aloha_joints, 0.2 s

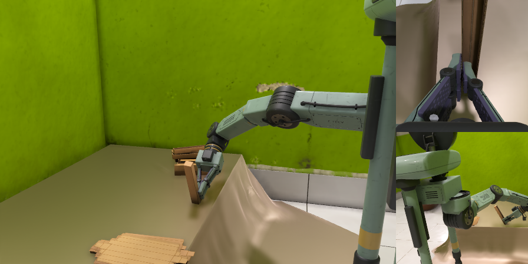R joints -77 94 135 46 -90 -102 -139, 362 605 262, -80 7 -60, 7 100 2, 1. Torso joints 135. Camera -685 309 729, 93 27 -24, 28 -96 -1
[-1.343, 1.639, 2.354, 0.800, -1.576, -1.787, -2.434, 0.01, 0.135]

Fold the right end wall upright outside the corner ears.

[-1.453, 1.699, 2.260, 0.928, -1.619, -1.688, -2.461, 0.00, 0.135]
